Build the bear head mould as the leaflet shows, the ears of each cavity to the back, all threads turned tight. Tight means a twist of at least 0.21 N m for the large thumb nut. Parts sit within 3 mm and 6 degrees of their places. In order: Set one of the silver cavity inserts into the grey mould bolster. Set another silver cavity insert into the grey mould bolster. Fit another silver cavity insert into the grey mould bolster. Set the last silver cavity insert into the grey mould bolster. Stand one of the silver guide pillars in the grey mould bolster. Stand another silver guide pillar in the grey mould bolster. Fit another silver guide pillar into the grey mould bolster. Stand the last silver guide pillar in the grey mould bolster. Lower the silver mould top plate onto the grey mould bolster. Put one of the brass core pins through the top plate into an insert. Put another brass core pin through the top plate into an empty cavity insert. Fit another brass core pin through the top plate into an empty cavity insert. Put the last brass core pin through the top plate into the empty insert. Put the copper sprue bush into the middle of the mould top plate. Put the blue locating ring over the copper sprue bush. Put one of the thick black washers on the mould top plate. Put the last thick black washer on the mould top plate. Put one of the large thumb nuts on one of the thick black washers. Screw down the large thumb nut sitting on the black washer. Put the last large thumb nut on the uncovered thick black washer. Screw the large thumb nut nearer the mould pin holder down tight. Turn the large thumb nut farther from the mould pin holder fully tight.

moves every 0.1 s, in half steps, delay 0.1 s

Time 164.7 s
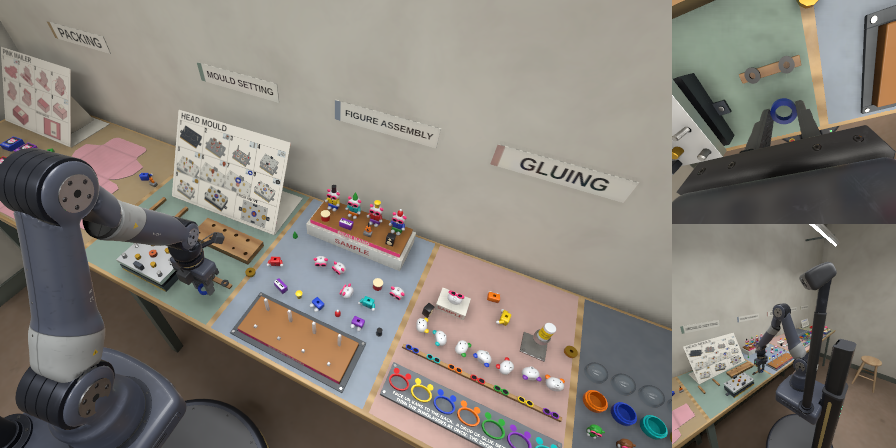C548 R409720395500600500589500455035e396590351

R399450562
R394478565
R396494566
R403502561
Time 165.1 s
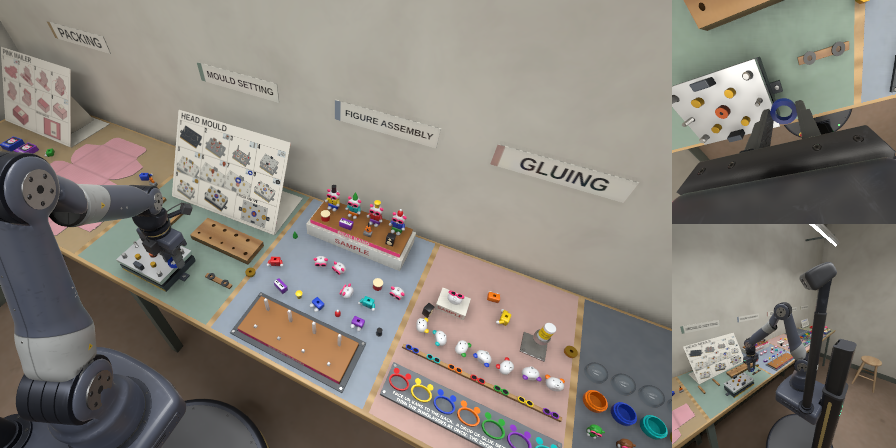C548 R388708408500600499589500455035e385589350

R421514549
R440522537
R466526521
R486526509502502500500
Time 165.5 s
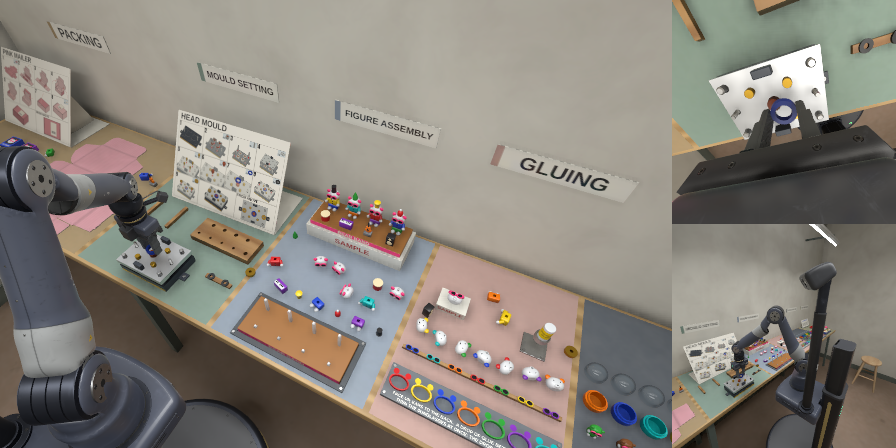C548 R370710419500600499589500455035e377594358

R497514503
R500504498
hold
hold
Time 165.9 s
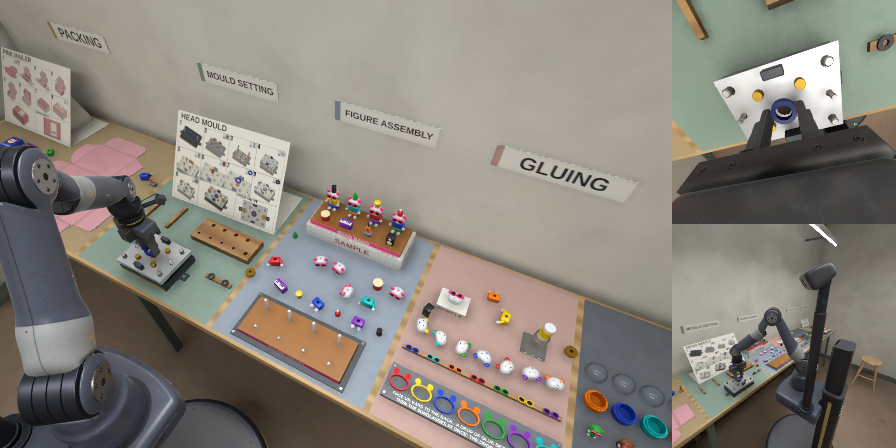C548 R368714421500600500589500454035e376596361

hold
hold
hold
R502498499
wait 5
R502502499
R500506498
R500510498
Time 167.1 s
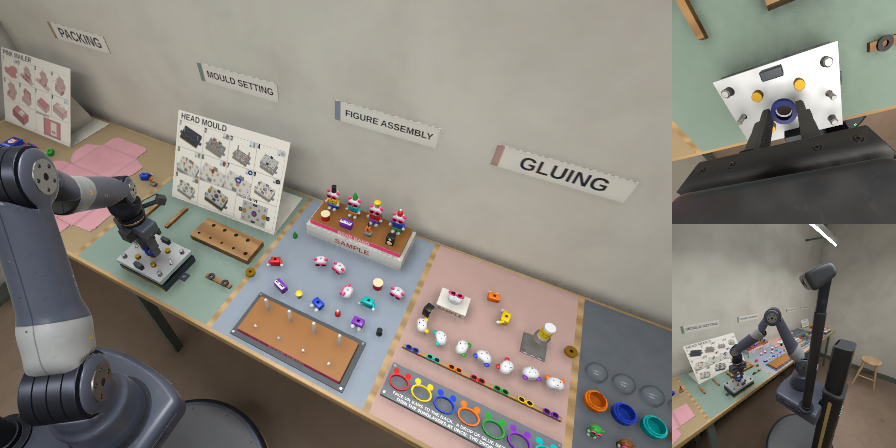C548 R368714421500600500589500454035e376596361

R500510498
R503510497
R503510497
R500510498
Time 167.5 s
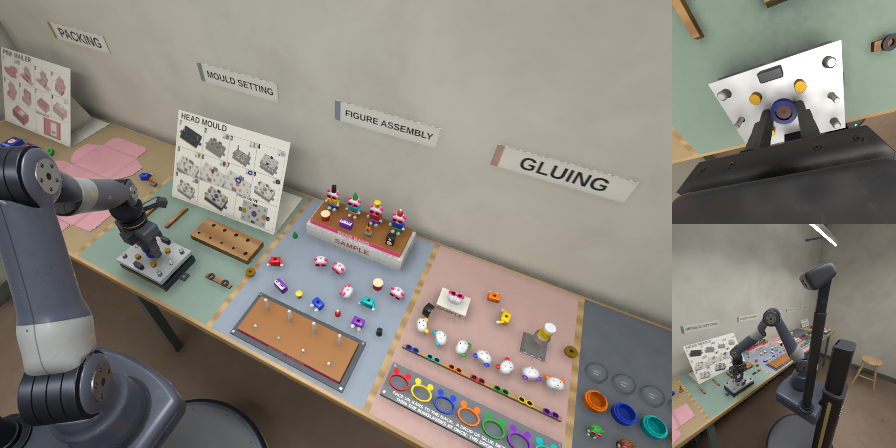C548 R368717420500600500589500454035e376597363

R500510498
hold
hold
R500498498
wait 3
R502498499500500500510
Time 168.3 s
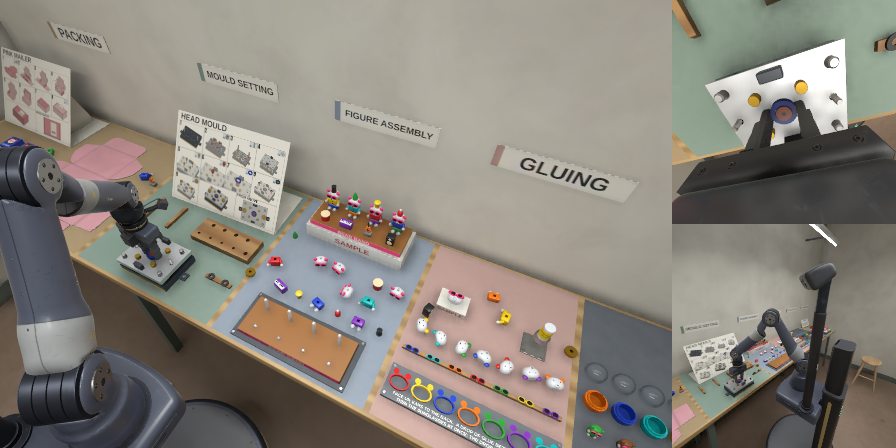C548 R368718420500600500589500454035e375597364

R502498499500500500509
hold
hold
R500496498
R502488499
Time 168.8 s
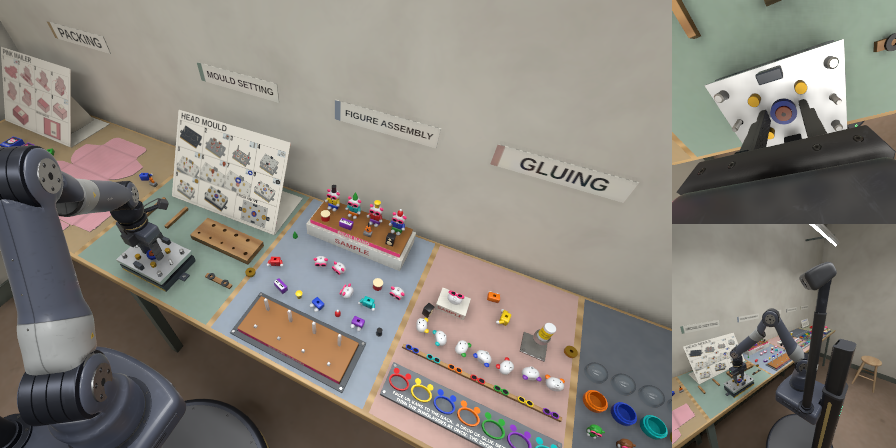C548 R368718420500600500589500454044e375597364

R509476498
R520466492
R540466487
R564480482
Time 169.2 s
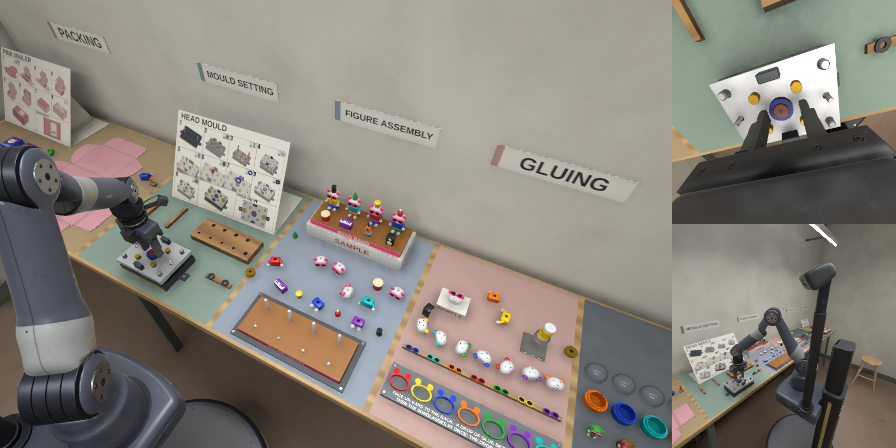C548 R370713420500600500589500454044e377595361

R584494475500500500496
R601500471
R608506470
R606522470
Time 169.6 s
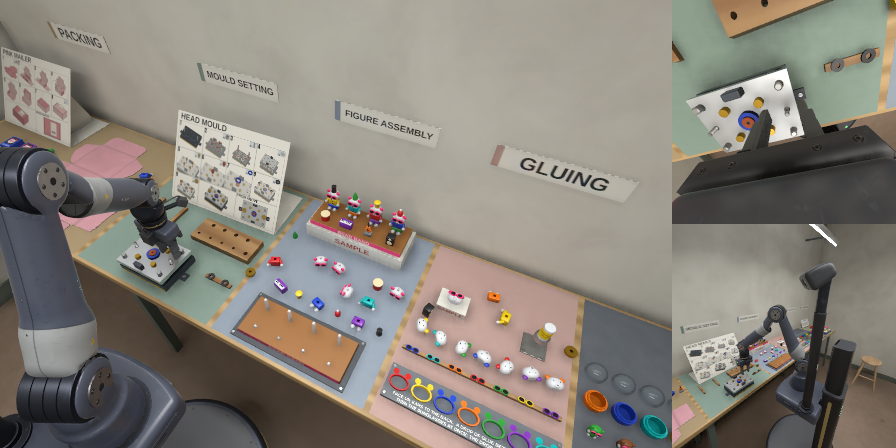C548 R387711415500600500589500454040e385592356

R588542474
R564558480
R542560487500498500500
R522542493
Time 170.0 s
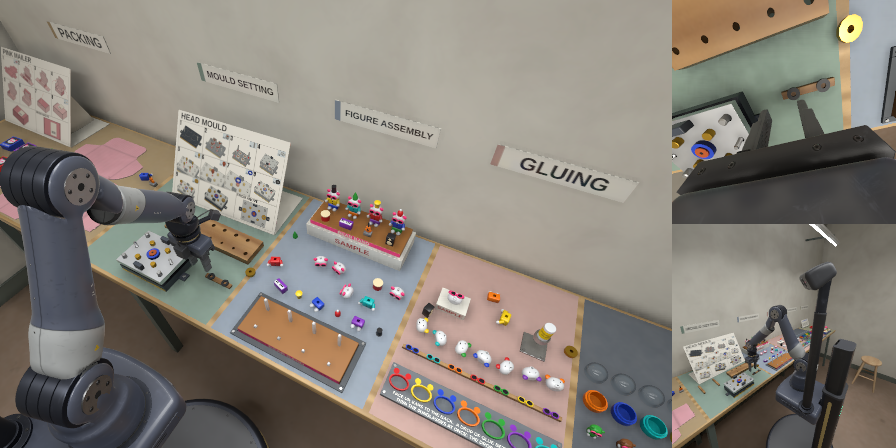C548 R407720410499600500589501454040e395595359

R509522496
hold
hold
hold
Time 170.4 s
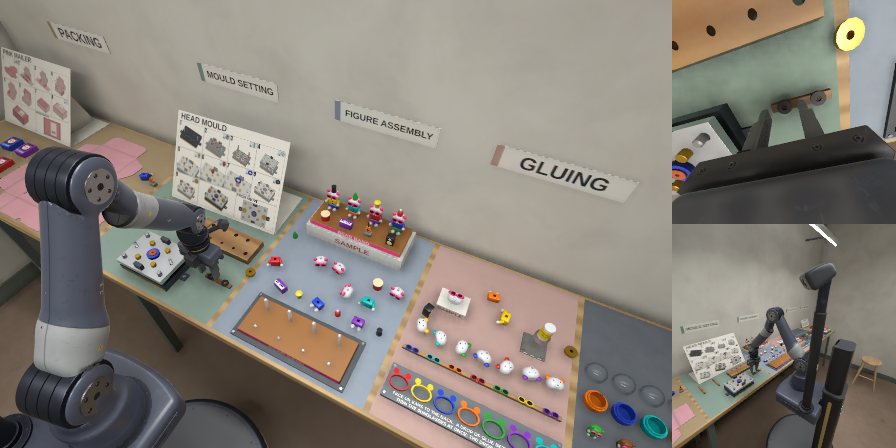C548 R410726409499600500589501455040e397598363

R500500498
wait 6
R499498498
hold
hold
R500508498
R500516498
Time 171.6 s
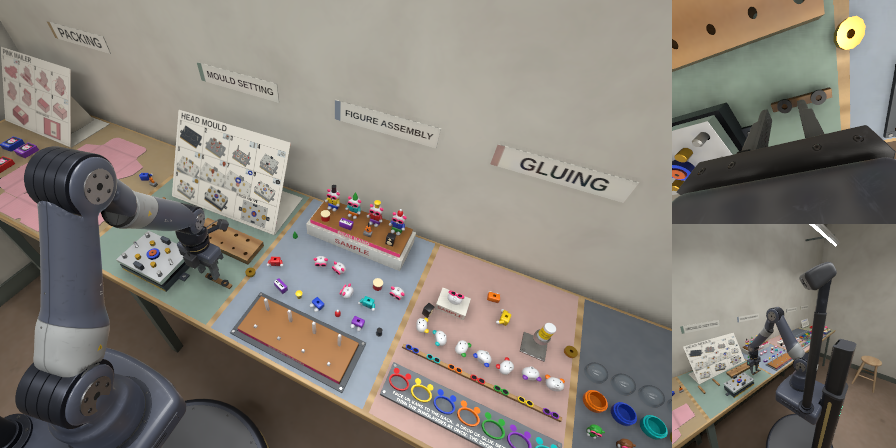C548 R410726409499600500589501455040e397598363

R500516498
R500510498
R500504498
hold
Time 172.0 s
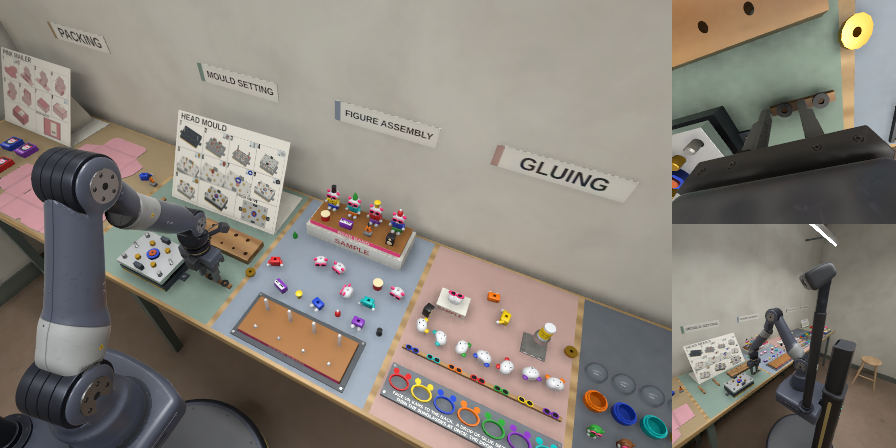C548 R410729409499600500589501455040e398600365

R500498500500500500460
hold
R500500498
hold
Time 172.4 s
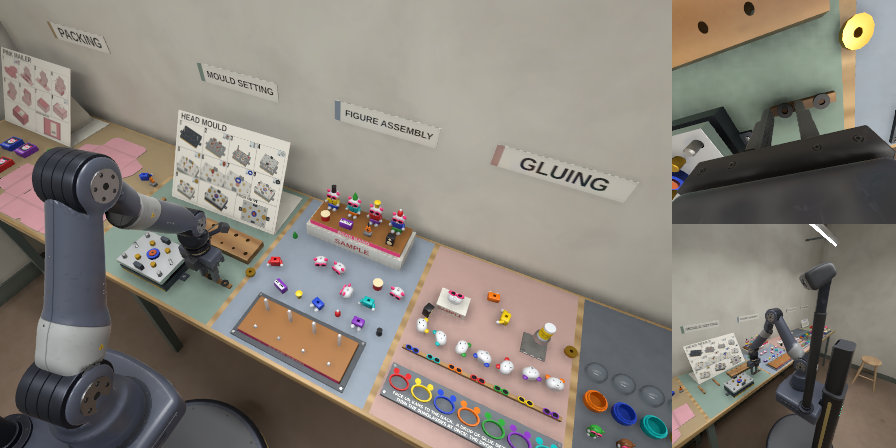C548 R410729409499600500589501455028e398600365

hold
hold
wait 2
R498490500
R494478501
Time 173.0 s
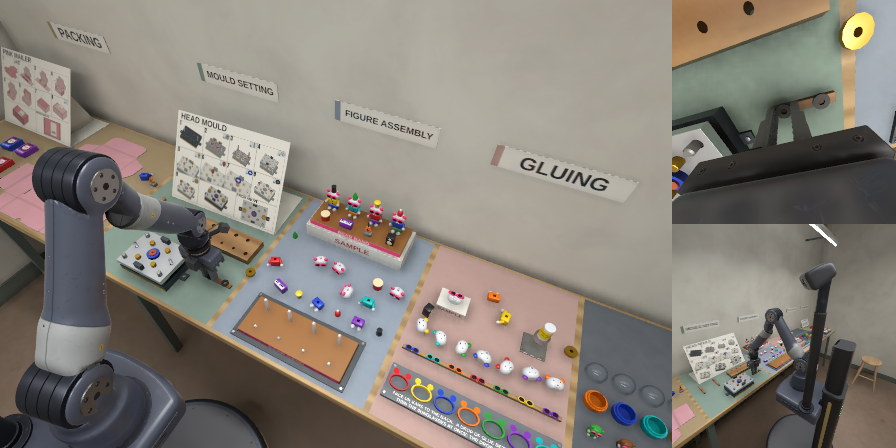C548 R410729409499600500589501455021e398600365

R480452506
R464426512
R440412521
R417410528500502500500
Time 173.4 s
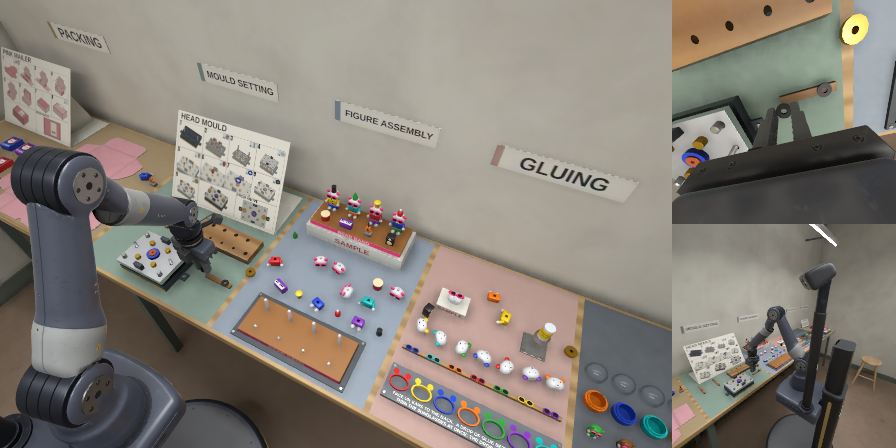C548 R405719411500600500589500455021e394595359

R401422534
R393442536
R388466537
R390486538
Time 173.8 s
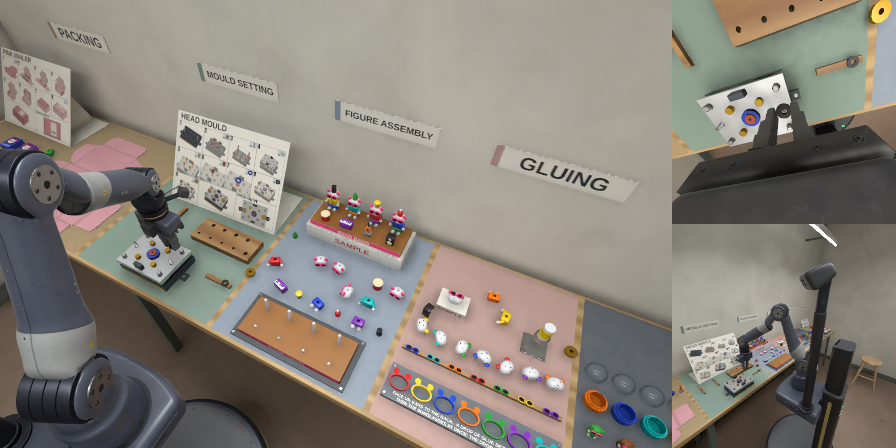C548 R384703418500600500589500455021e383590353

R395498535
R406502531
R426514526
R447524516
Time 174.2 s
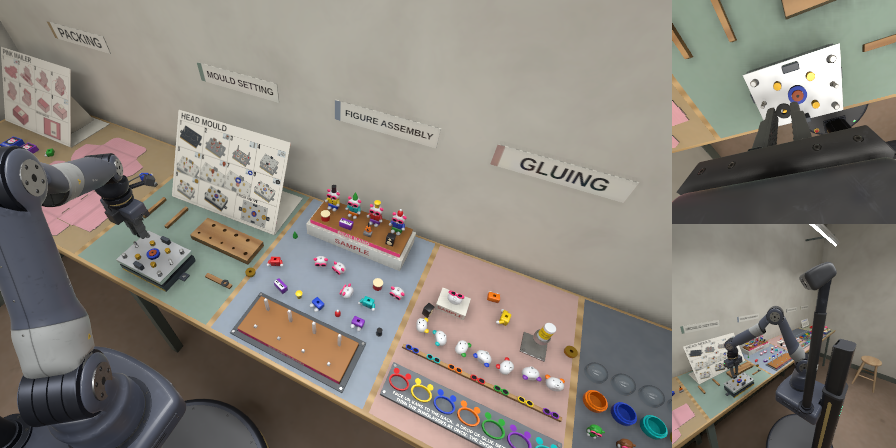C548 R361701426500600499589500455021e374594358

R471524510
R487520503
R496512499
hold
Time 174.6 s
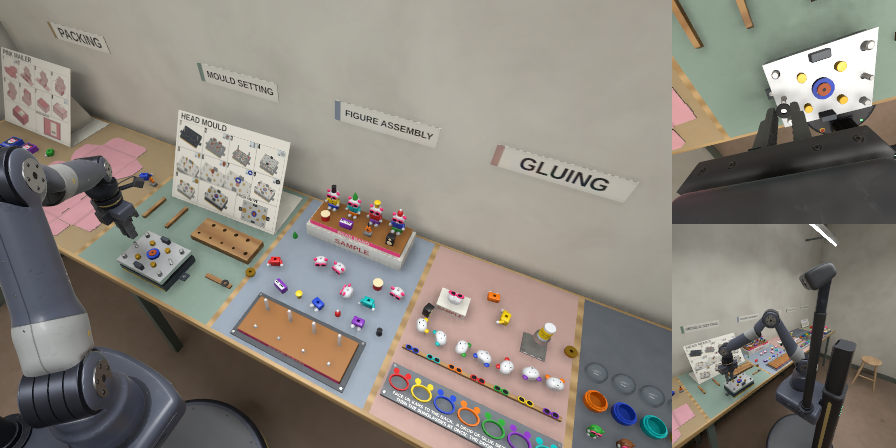C548 R353706429500600499589500455021e369598363

hold
hold
hold
R502498499
hold
R502498499
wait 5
R500510498
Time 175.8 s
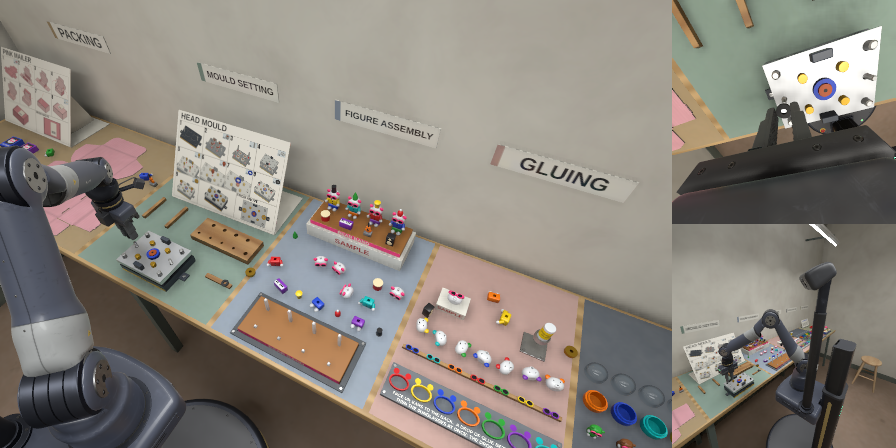C548 R353707429500600500589500455021e369598363

R501522496
R501526496
R501524496
R501518496
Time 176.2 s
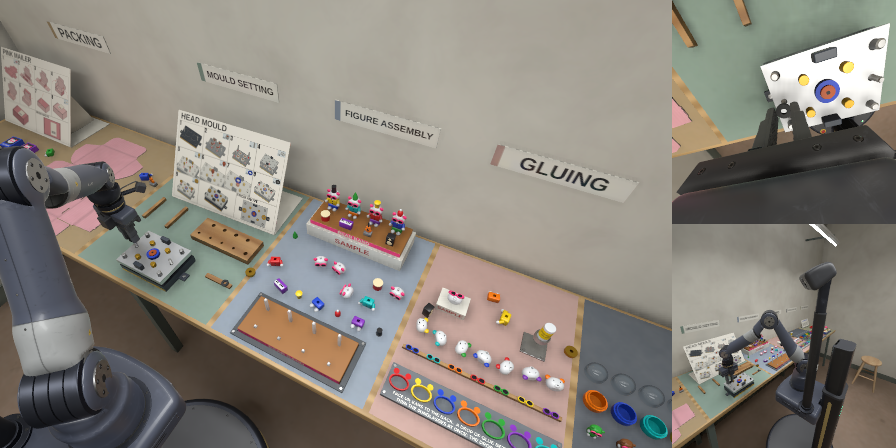C548 R353711428500600500589500455021e369599365

R500514498
R500516498
R500518498
R500518498
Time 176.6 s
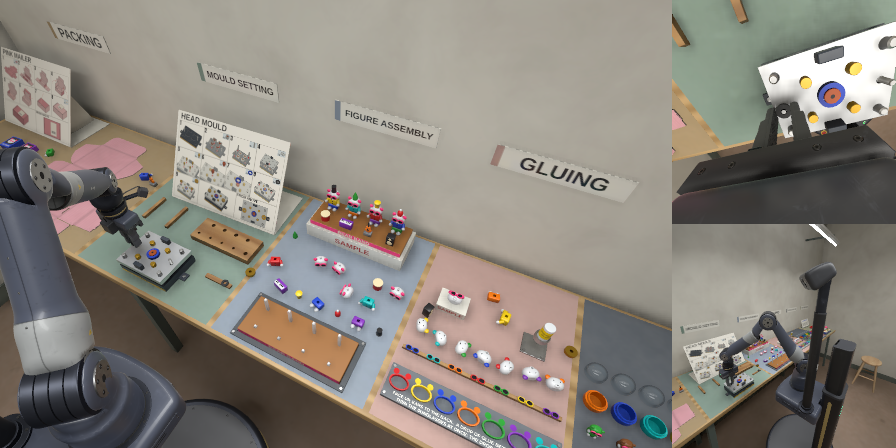C548 R353715428500600500589500455021e368601367

R502516499
R502510499
hold
hold
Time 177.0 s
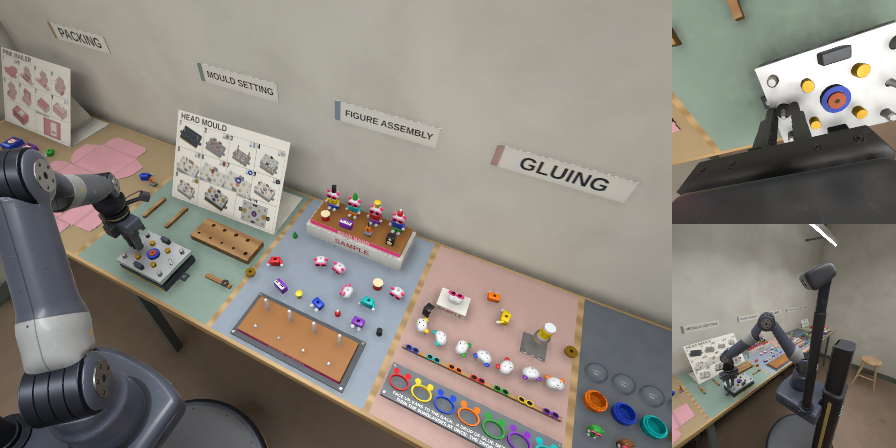C548 R353718428500600500589500455021e368602368

R500498498
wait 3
R502498499500500500510
hold
hold
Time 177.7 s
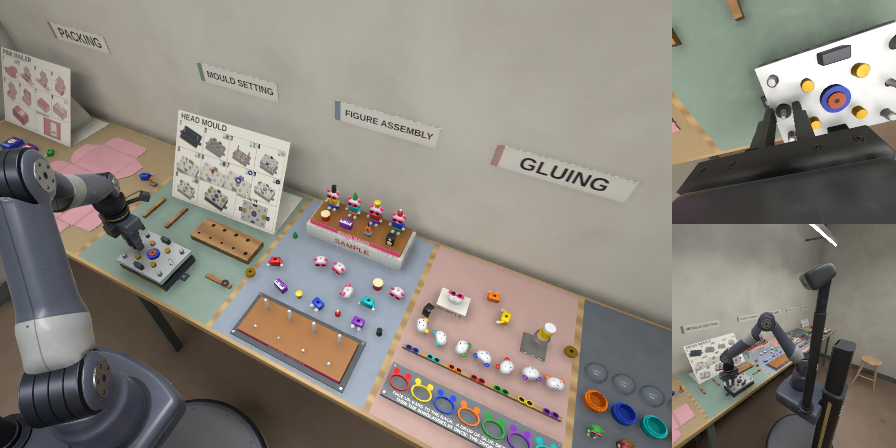C548 R353718428500600500589500455030e368602368

hold
R500496498
R502486499
R509470496
R525452489
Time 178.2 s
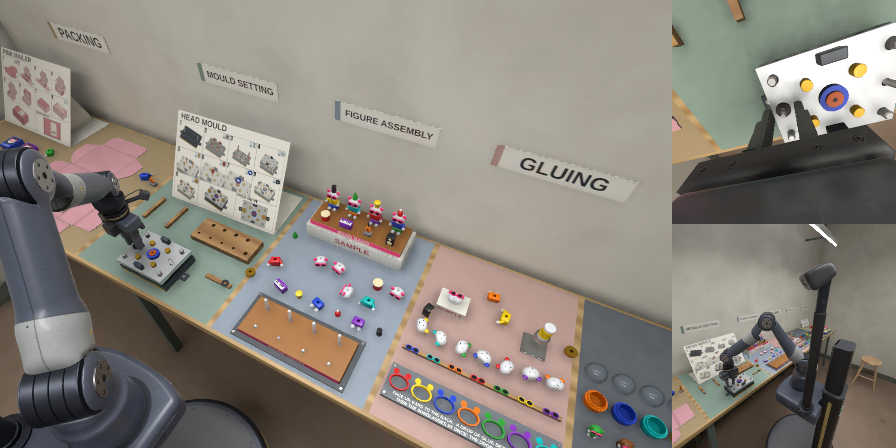C548 R353716428500600500589500455031e368602368

R545446482
R570462471
R590480466500500500509
R606492461
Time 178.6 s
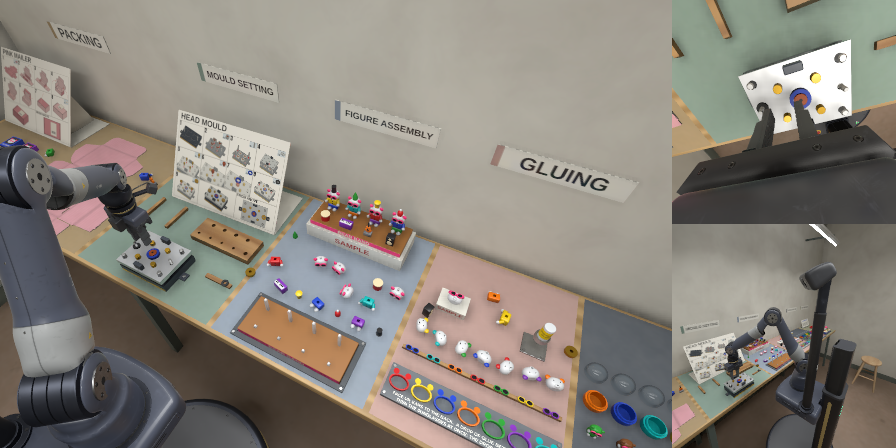C548 R365707424499600500589500455031e374595361

R612498459
R613500457
R613500455
R613504457
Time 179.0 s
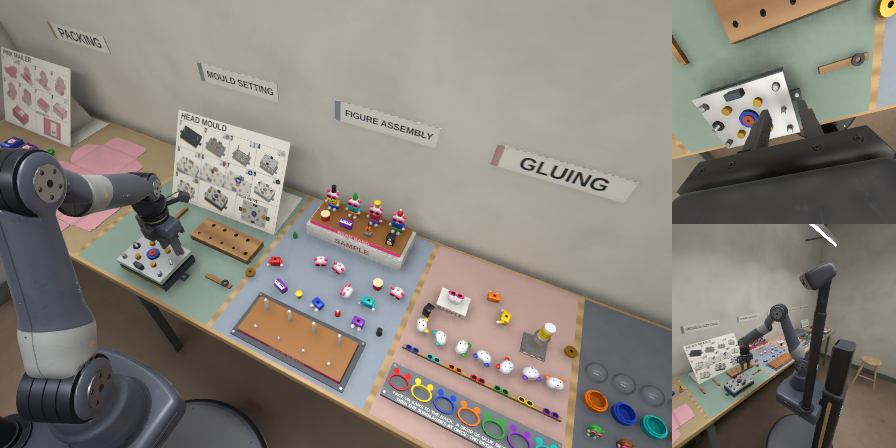C548 R389707415499600500589501455040e385591354

R611516458
R602538460
R588560465
R566574474
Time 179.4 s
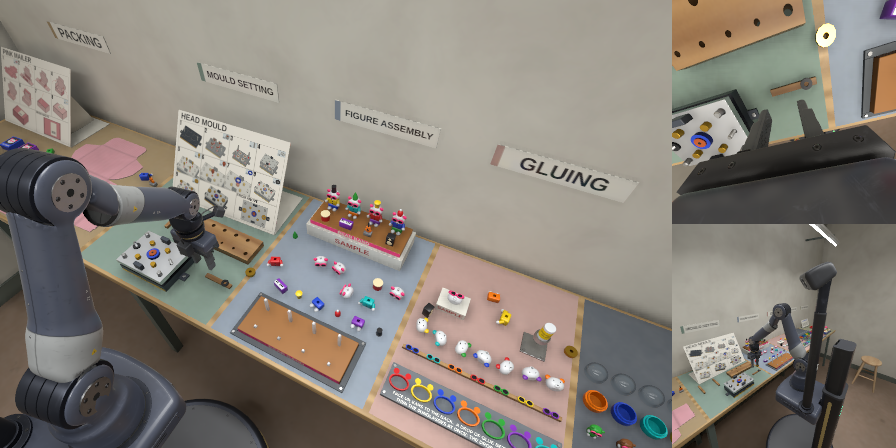C548 R413713406499600500589501455040e395591352

R541568483
R521544491
R507522496
R500508498
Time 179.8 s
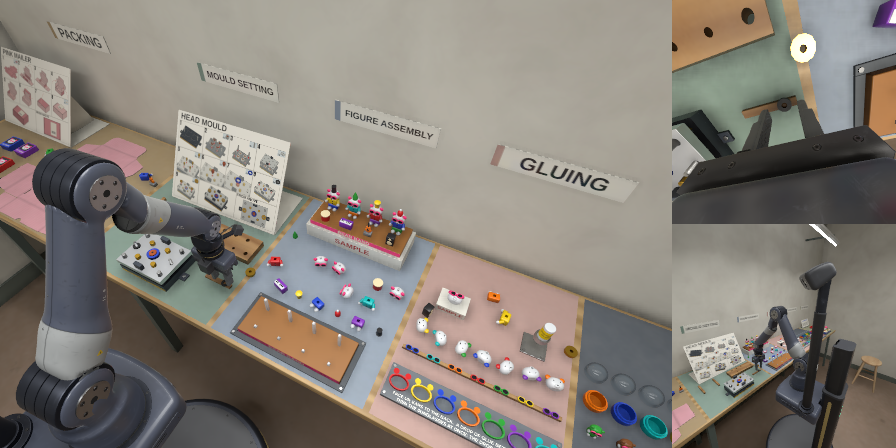C548 R421725403499600500589501455040e403597359

hold
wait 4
R498500500
hold
hold
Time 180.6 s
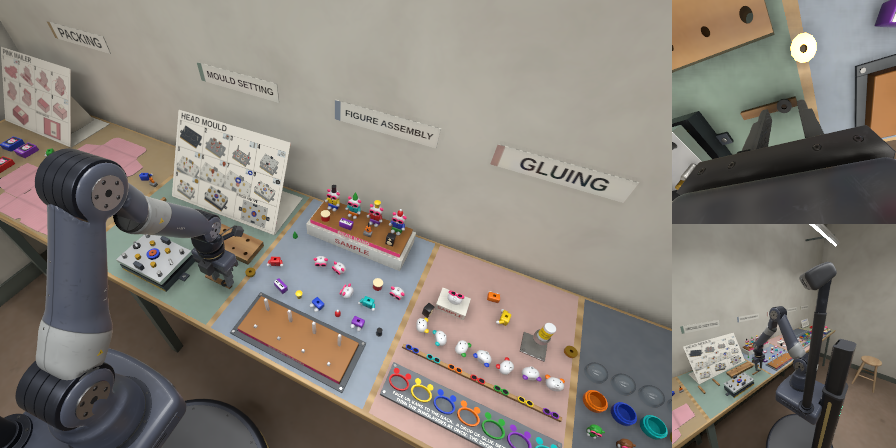C548 R421726403500600500589500454040e403597360

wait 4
R502502499
R502508499
R502510500
R502510500
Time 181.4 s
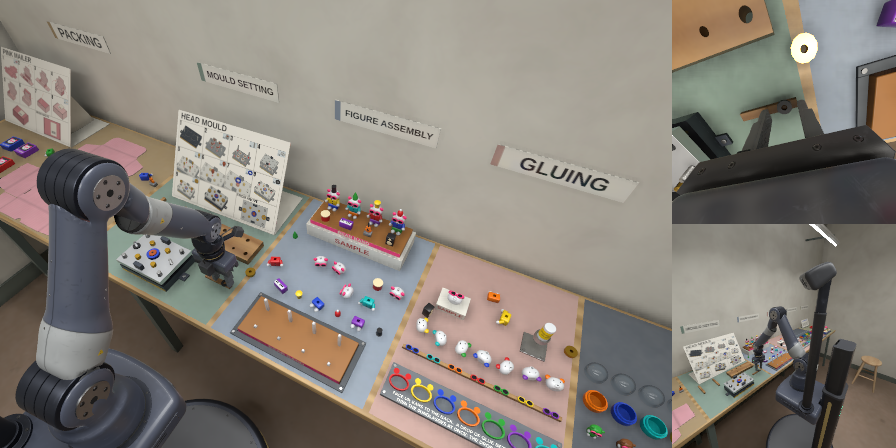C548 R421727403500600500589500454040e403598361

R500510498
R500508498
hold
hold
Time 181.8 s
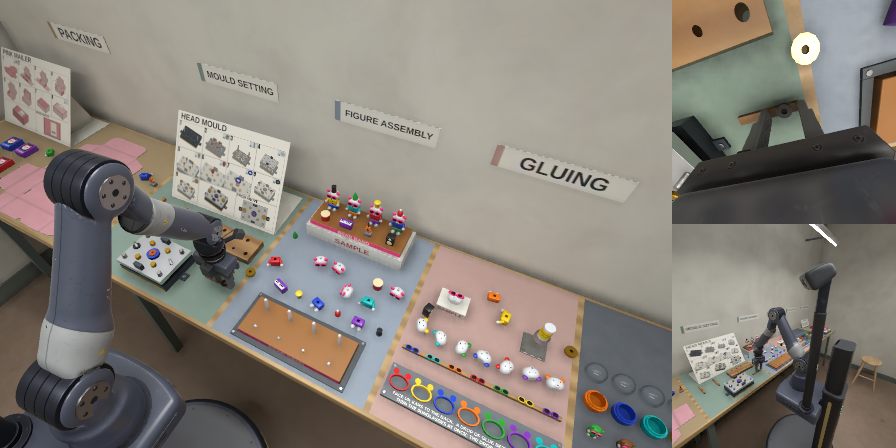C548 R421729404500600500589500454040e404599362

R500498498500500500460
hold
hold
hold
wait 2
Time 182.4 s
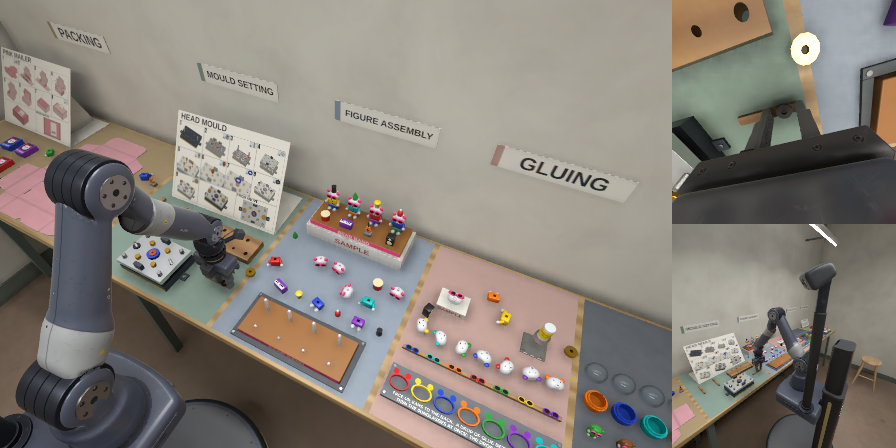C548 R421729404500600500589500454030e404599362

hold
hold
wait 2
R498490500
R492474500
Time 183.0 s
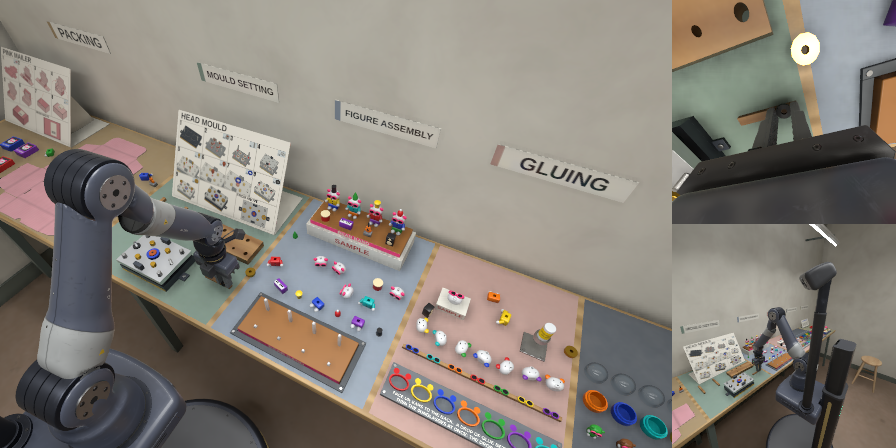C548 R421729404500600500589500454021e404599362

R474446504
R455420510
R426406517
R404406525
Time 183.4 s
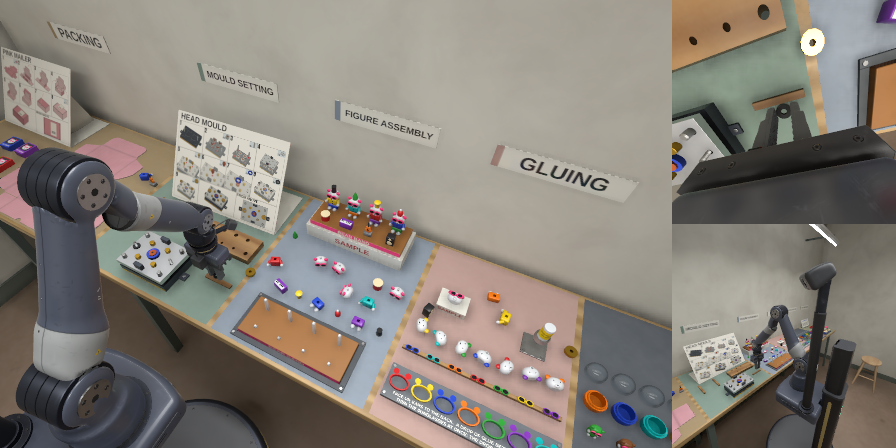C548 R415718405500600500589500455021e398593356

R391426526
R393452526
R413486521
R435512515
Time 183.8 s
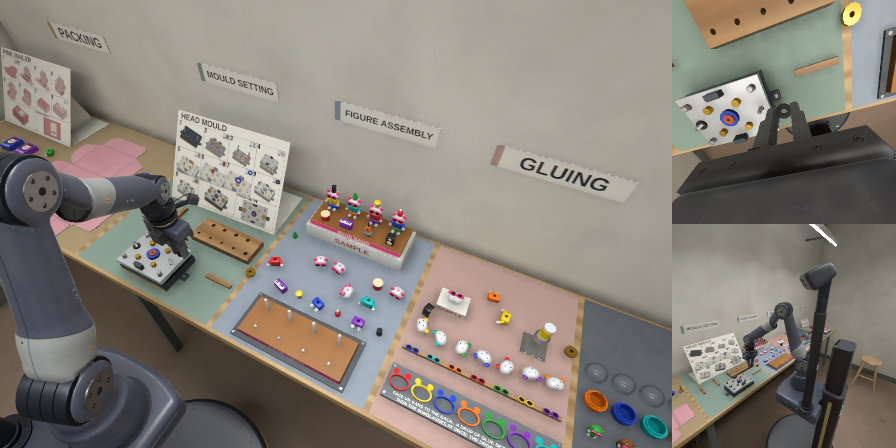C548 R393702411500600500589500455021e387588348

R461526509
R483524504
R496514499
hold
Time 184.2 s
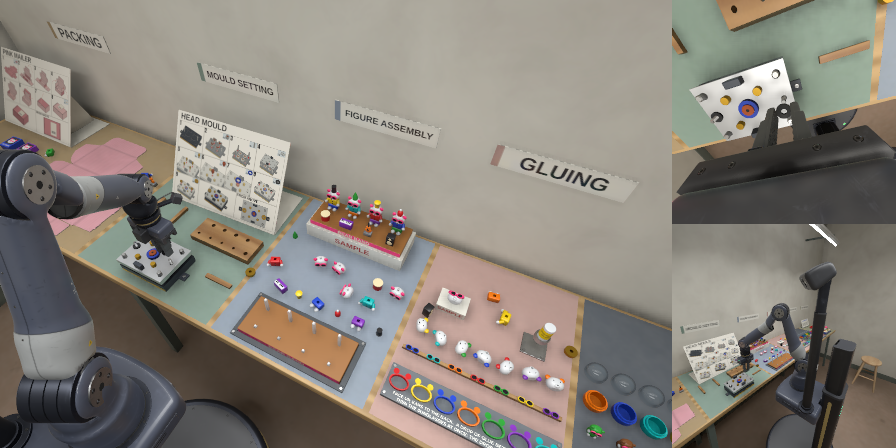C548 R383706413500600499589500455021e383590352

R502500499
hold
hold
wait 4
R500510498
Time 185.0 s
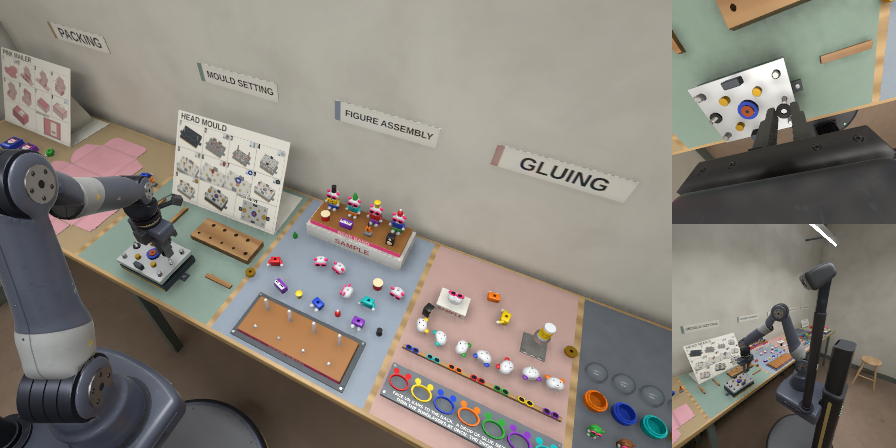C548 R383707413500600500589500455021e383590352

R500522498502500500500
R500526498
R500524498
R500518498
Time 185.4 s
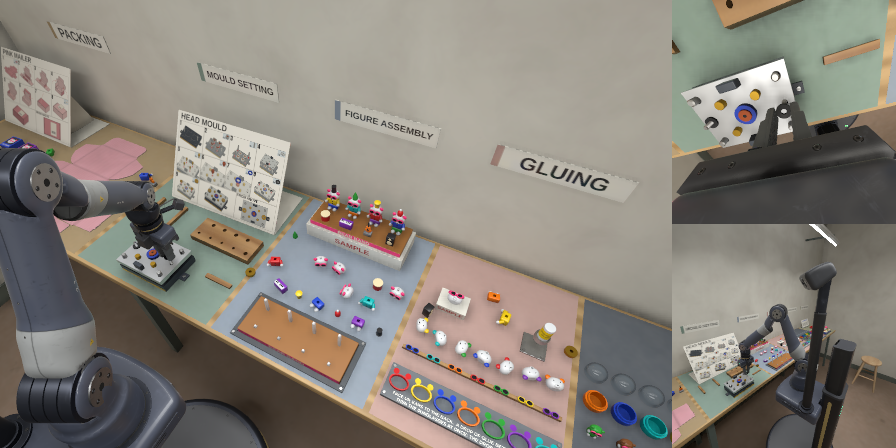C548 R383711413499600500589501455021e383591355

R500514498
R500516498
R500518498
R502518499
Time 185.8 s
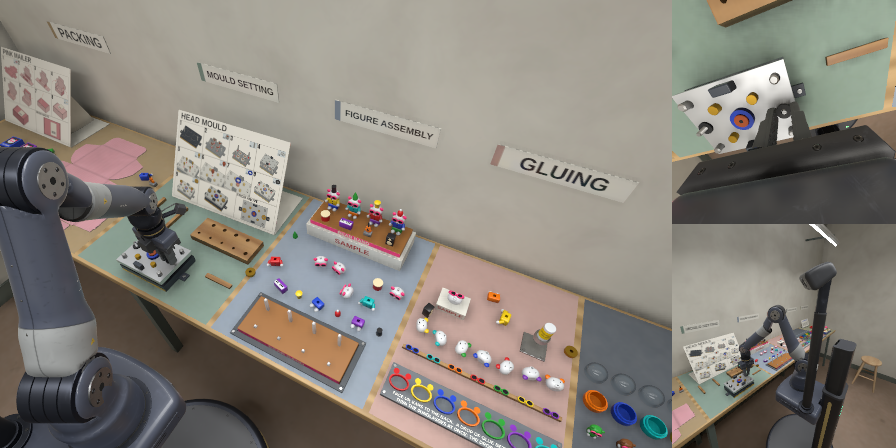C548 R383715413500600500589501455021e383593357

R500516498
R500510498
hold
hold
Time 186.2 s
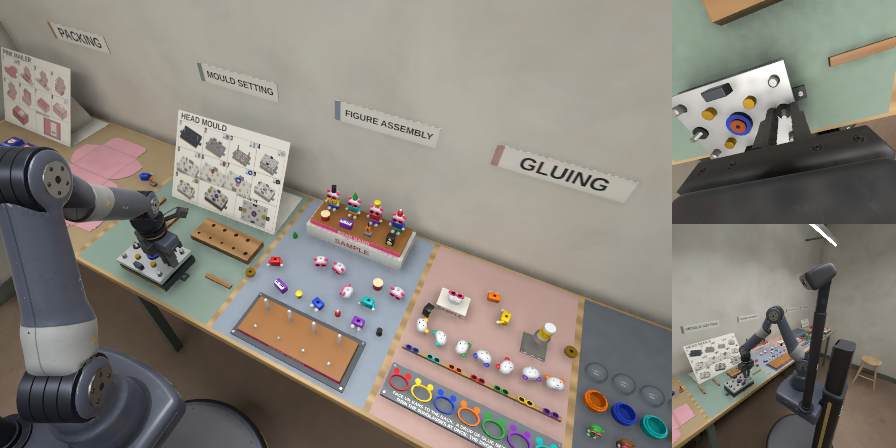C548 R383718413500600500589501455021e383594360

R500500498500500500510
hold
hold
hold
R502492499
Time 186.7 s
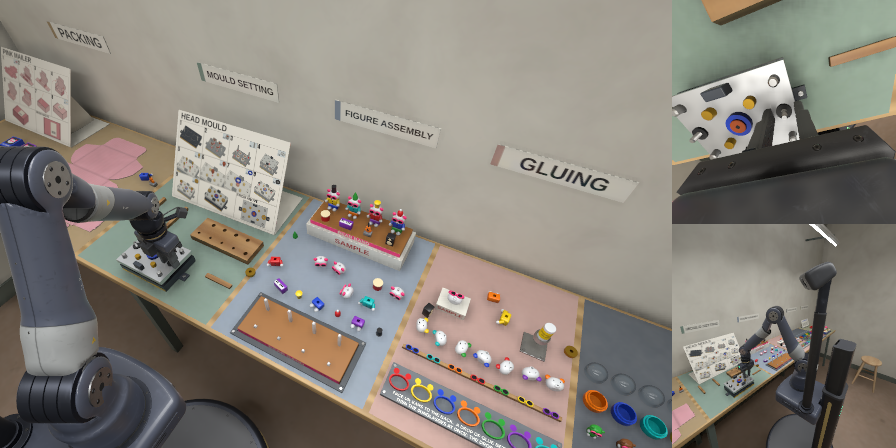C548 R383718413500600500589500455031e383594360

R502480499
R504466499500498500500
R508456500500494500500
R525462500500482500500
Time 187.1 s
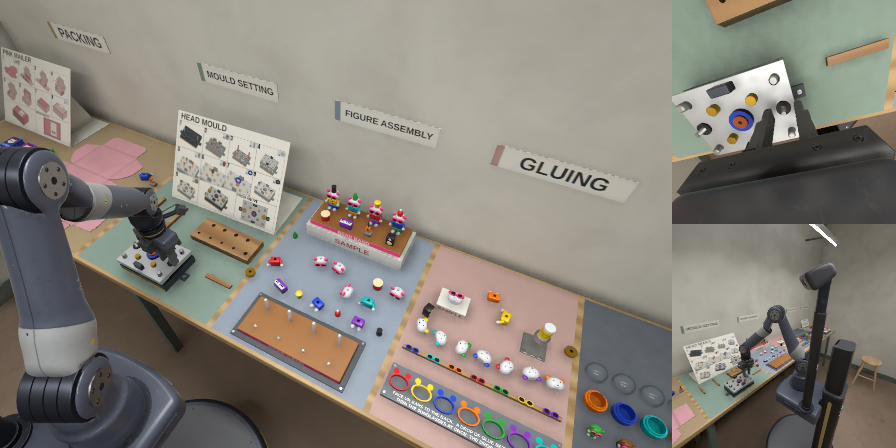C548 R383714413500600500589500455031e383593357

R548480499500464500500
R575494497500444500516
R599500497500424500500
R617500499500410500500
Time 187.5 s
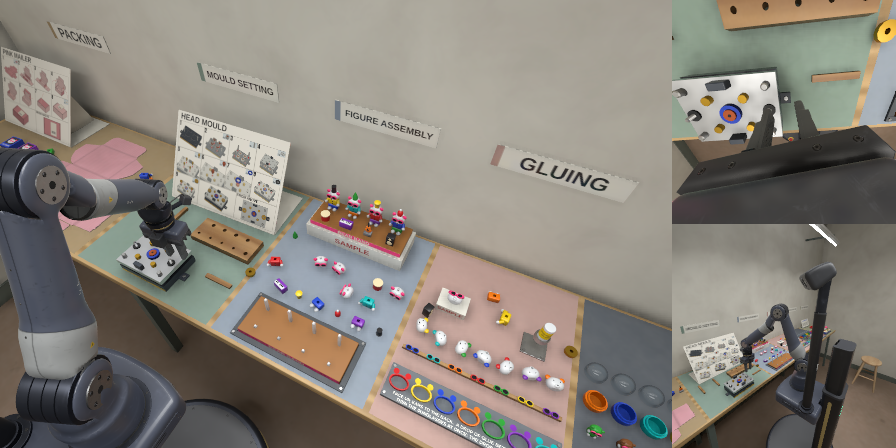C548 R393709413499600500598501480037e387591354

R626500499500404498500
R624510498499406498500
R617526499499410498500
R601546499500422498500
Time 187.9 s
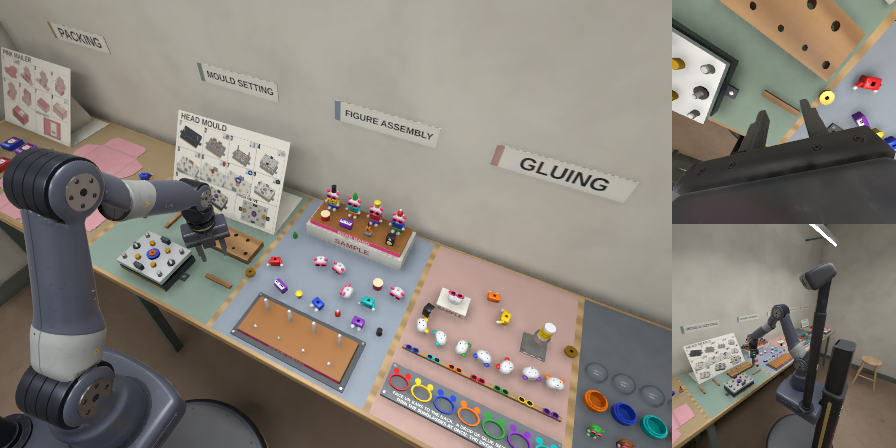C548 R419710413499600500588501547047e399593356

R572566499500442500500
R546564498500462500500
R523544497500482498500
R507520497500494498500
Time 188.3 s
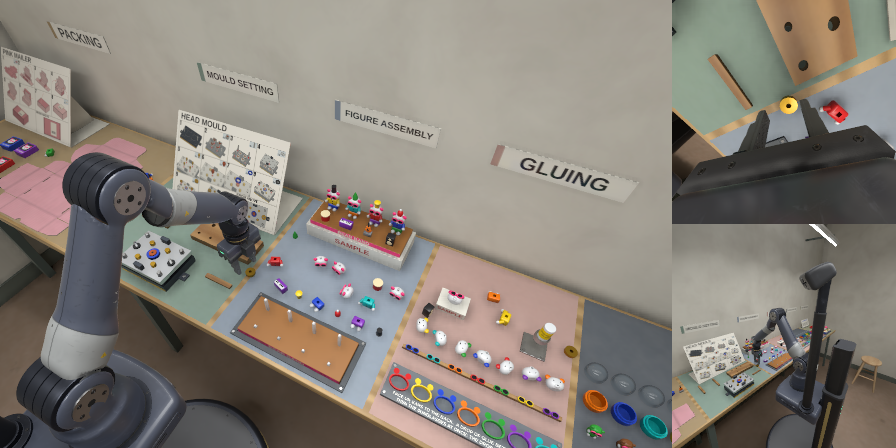C548 R437723413498600499558502582047e411602363

hold
hold
hold
hold
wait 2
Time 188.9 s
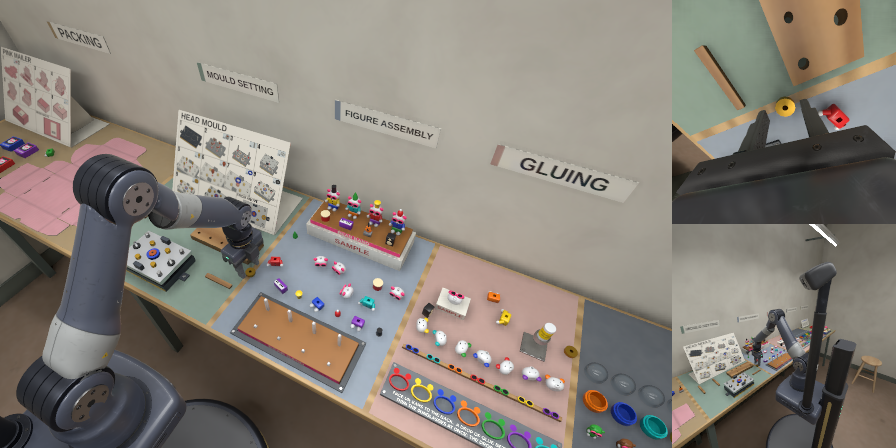C548 R438725413499600499556501583047e412603364

R500506500
R502516500
R502520499
R502518499
R500512498
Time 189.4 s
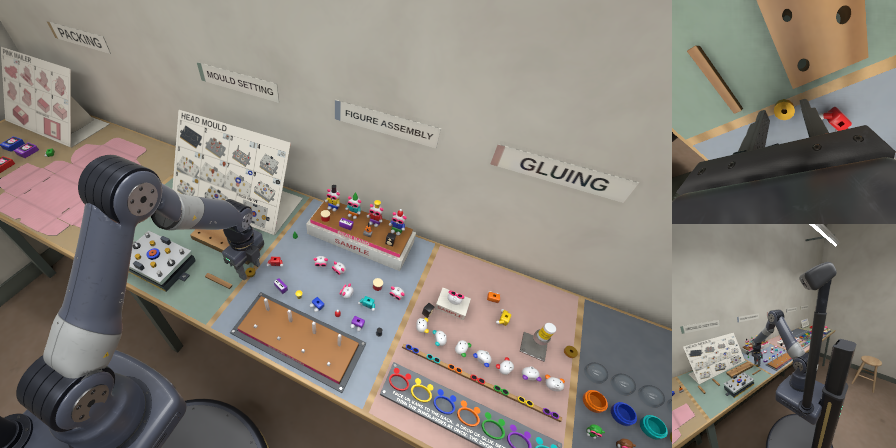C548 R438728413499600499556501583047e413605366

R500508498
hold
R500502498
R500500498500498500460
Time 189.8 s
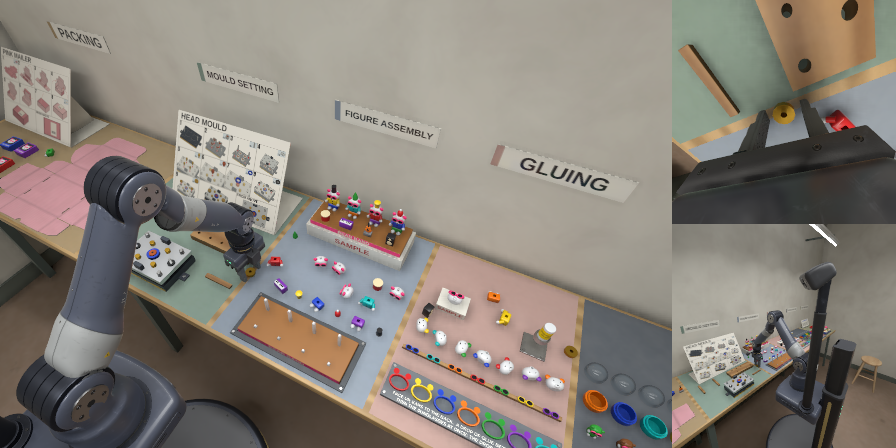C548 R438731413499600499556501583047e413606367

R500498498500498500460
R500498498502500500460
R499498498502500500467
hold
